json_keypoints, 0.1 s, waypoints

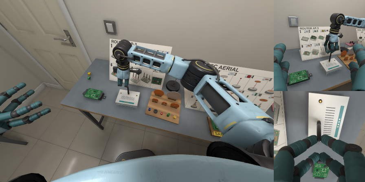R 510 11 999, 2 8 -100, -97 23 0, 3, tips 18 -10 131, 19 10 131, -19 7 130, -19 -7 130. L 339 303 1180, 71 -70 -7, -70 -71 7, 112, tips 19 66 131, 19 -66 131, -19 -66 131, -19 66 131. Base. Camera 125 -9 1457, 57 -8 -81, -14 -99 0
{"right": {"points": [507.9, 2.2, 1118.9, 521.0, 8.8, 999.2, 498.7, 14.1, 999.3], "thumb": [17.9, -9.6, 131.0], "index": [18.6, 9.5, 130.9], "middle": [-18.6, 6.5, 130.4], "ring": [-18.6, -6.6, 130.3]}, "left": {"points": [254.7, 387.3, 1189.1, 293.4, 256.1, 1185.0, 385.6, 349.6, 1175.9], "thumb": [18.6, 66.1, 131.0], "index": [18.6, -66.1, 131.0], "middle": [-18.6, -66.1, 131.0], "ring": [-18.6, 66.1, 131.0]}, "base": [0.0, 0.0, 0.000]}

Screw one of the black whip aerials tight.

{"right": {"points": [512.3, -0.1, 1119.0, 525.6, -2.6, 999.4, 513.9, 13.7, 999.4], "thumb": [18.2, -5.4, 129.4], "index": [18.6, 5.1, 129.3], "middle": [-18.6, 3.3, 128.9], "ring": [-18.6, -3.4, 128.8]}, "left": {"points": [254.5, 386.5, 1188.7, 293.5, 255.4, 1184.8, 385.6, 349.1, 1176.3]}, "base": [-0.1, 0.6, 0.000]}
